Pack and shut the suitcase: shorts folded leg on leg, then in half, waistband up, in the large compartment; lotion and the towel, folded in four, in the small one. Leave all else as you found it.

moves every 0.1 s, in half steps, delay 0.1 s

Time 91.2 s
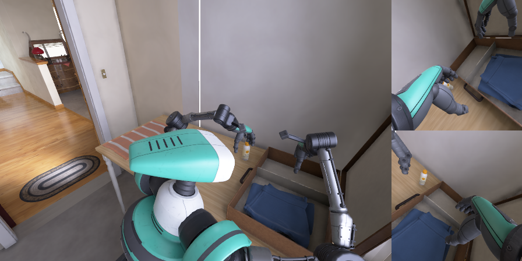C530 R600626397499599510547491588078t515500625i522593626m504593626r487594622l472595607e586634306 L554626427510599500412509453078t515500624i521407626m504407626r487407622l473406607e474616472

L500500500
hold
L500500502m500499500l500499500
L493504515494496499500
L486506534489492496500t500501500i500499500r500499500
L476512555485488491500
L472516568480486488500m500499500r500498500l500498499e419536520
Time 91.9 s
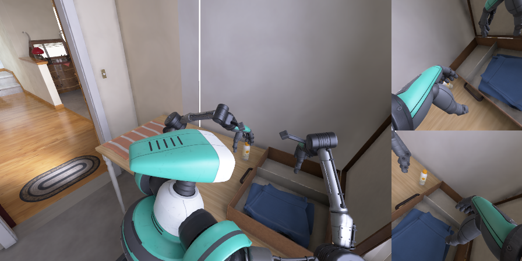C530 R600626397499599510547491588078t515500625i522593626m504593626r487594622l472595607e586634306 L553627431512599496414508450078t515500624i521407626m504406626r487406622l473406607e470619473

L471520574478484488500e408538516
L471520574478484488500t500501500i500499500m500499500l499497499e407534508
L473522572478484488500l499497499e413534501
L477524575478482486500i500498500m500499500r501499500l499497499
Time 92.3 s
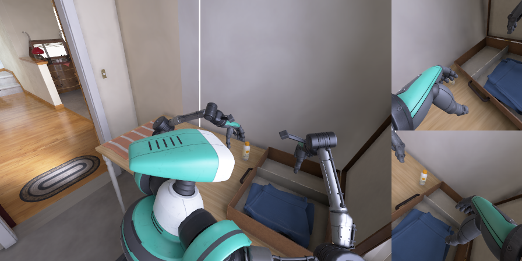C530 R600626397499599510547491588078t515500625i522593626m504593626r487594622l472595607e586634306 L547631446522596483421507440080t515501624i521406626m504406626r487405622l473406607e451627477

L481528574478482486500
L484528568478484486500t500501500m500498500r500499500
L490530565478484484500l500499500
L497534562478484484500t500501500i500499500r500499500
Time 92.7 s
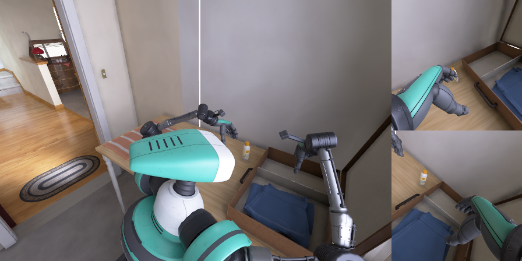C530 R600626397499599510547491588078t515500625i522593626m504593626r487594622l472595607e586634306 L543637461534589471429504429083t515502624i521404626m504404626r488404622l472403606e434633475

L506536556478484484500r500499500
L516536549478484484500t500501500m500499500r500499500l500498499
L520540546481484482500
L523542545481482480500r500499500
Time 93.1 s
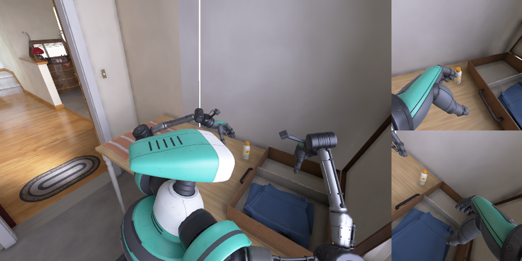C530 R600626397499599510547491588078t515500625i522593626m504593626r487594622l472595607e586634306 L545644473548579462438499421085t515503624i521403626m504403626r488403622l472404607e426636472

L523544543483482479500
L523546541486482477500i500499499
L524548539486482477500
L524548539488482476500t500501500m500499500r500499500
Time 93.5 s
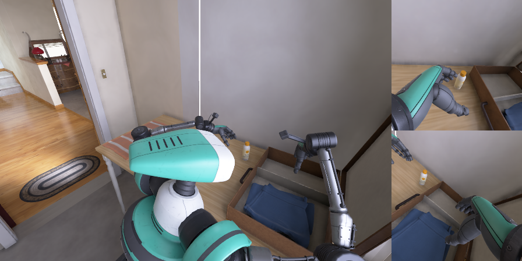C530 R600626397499599510547491588078t515500625i522593626m504593626r487594622l472595607e586634306 L551653482565565460449498414086t515504624i521403626m504403626r487402622l473404606e423637471

L526550539490482476500
L524552537490482476500l500498499
L524552537492482476500
L523550532492484476500
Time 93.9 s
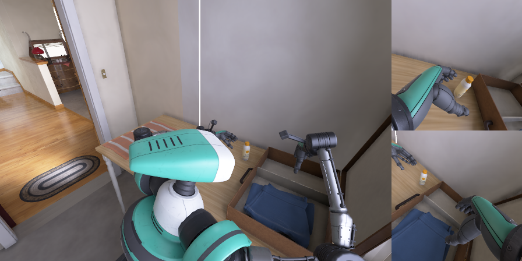C530 R600626397499599510547491588078t515500625i522593626m504593626r487594622l472595607e586634306 L557664491580549464460498408088t514505624i521402625m504402626r487401622l473403606e425640472

L518540524493486481500
L511526516496490487500
L506510509l499498499
L501502504
